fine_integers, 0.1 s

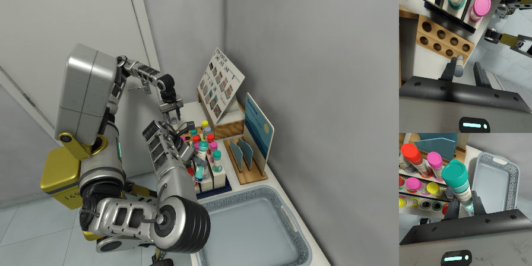R 373 -146 256, 56 -18 -81, 21 -91 36, 28. L 366 194 205, 0 -1 -100, -100 -6 0, 40. Base. Camera 257 -520 791, 23 67 -70, 92 -39 -8
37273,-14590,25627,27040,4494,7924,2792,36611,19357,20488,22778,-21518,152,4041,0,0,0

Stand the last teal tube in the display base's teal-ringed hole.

33517,-9817,27176,27186,1537,10315,0,37089,23775,20120,22441,-21984,25,4041,0,0,0
